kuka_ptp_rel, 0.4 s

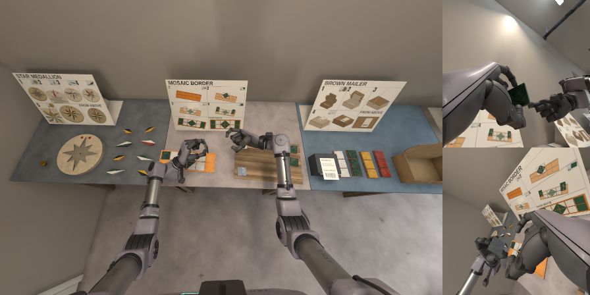R joints 14 3 88 74 -78 27, 503 -44 227, -34 93 -10, 90 30 -30, 32, tips 15 14 109, 24 79 111, 5 43 69, -12 42 60, -27 38 56. L joints 6 7 72 135 -67 -90, 493 57 224, 34 -94 -8, -41 -7 -91, 26, tips 14 -19 109, 23 -74 110, 5 -45 64, -12 -43 56, -28 -40 51. Torso joints 613. Base. Head -2 68. Camera 217 -2 881, 37 -1 -93, -3 -100 0

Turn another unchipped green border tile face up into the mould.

R: PTP_REL {A1 2.29, A2 0.78, A3 -3.25, A4 -2.26, A5 -5.58, A6 -15.64}
R: GRIP(32.1)
R: SET_middle({middle_x 0.0, middle_y 0.8, middle_z 2.8})
R: SET_ring({ring_x 0.2, ring_y -2.6, ring_z 3.8})
R: SET_little({little_x -0.8, little_y 0.1, little_z 1.1})
L: PTP_REL {A1 -7.74, A2 5.31, A3 14.61, A4 -11.06, A5 16.60, A6 11.92}
L: GRIP(11.2)
